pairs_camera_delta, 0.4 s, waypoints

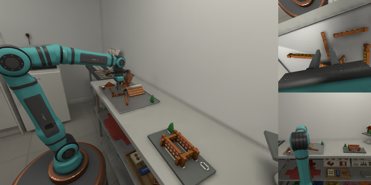R -162 -21 1001, -5 91 41, -46 -39 80, 28. Camera 473, 5 -91 -42

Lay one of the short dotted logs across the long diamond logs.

position x=-6 y=+29 z=+20 rotation rx=+0.5 ry=-1.5 rz=-0.4
